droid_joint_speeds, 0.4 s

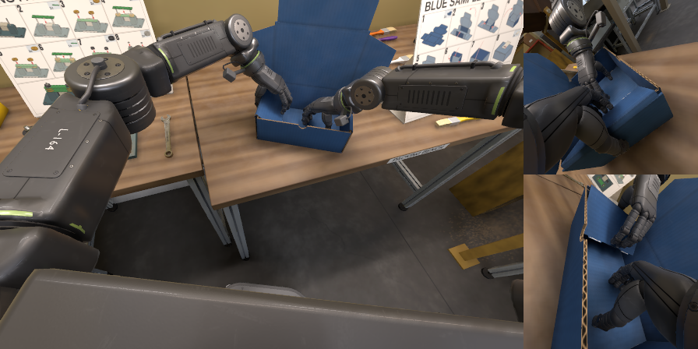R joints 103 35 -124 89 101 -27 1, 586 -103 14, 0 0 -100, 66 75 0, 59, tips 13 3 105, 17 75 105, 3 76 105, -10 76 102, -23 76 91. L joints 88 14 -95 47 127 -70 -71, 610 29 53, 0 0 -100, 11 99 0, 57, tips 13 -5 104, 18 -73 105, 3 -76 105, -10 -72 102, -23 -73 92. Torso joints 689. Base. Head 6 57. Camera 120 8 466, 54 5 -84, 10 -99 0

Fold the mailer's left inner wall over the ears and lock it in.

[0.00, 0.00, 0.00, 0.00, 0.00, 0.00, 0.00, 0.27, 0.000, 0.000, 0.000, 0.000, 0.000, 0.000, 0.000, 0.000, 0.000, 0.000, 0.000, 0.000, 0.000, 0.000, 0.000, -0.04, -0.02, 0.01, -0.06, -0.01, -0.01, -0.05, 0.49, 0.000, -0.022, 0.001, 0.000, 0.013, 0.000, 0.000, 0.008, 0.001, 0.000, 0.003, 0.000, 0.000, 0.005, -0.001, 0.000, 0.000, 0.000, 0.000, 0.00, 0.00]
